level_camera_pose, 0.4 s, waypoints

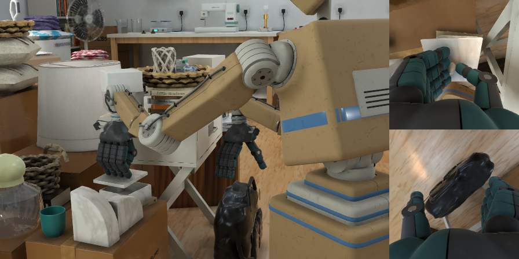R 185 582 1851, 9 99 -14, -86 0 -51, 156, tips 0 -96 181, 43 93 184, 14 93 184, -14 93 184, -43 93 184. L -267 518 1655, -1 100 0, 48 0 88, 11, tips 0 17 176, 43 -20 182, 14 -20 182, -14 -20 182, -43 -20 182. Camera 982, 0 22 97, 100 2 0
R546646713509599486414500449156t500500500i500500500m500500500r500500500l500500500 L433629664499600500548500588011t500500500i500500500m500500500r500500500l500500500

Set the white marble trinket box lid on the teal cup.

L403626639498600497545504589000t500483493i500509497m500510497r500508497l500509497
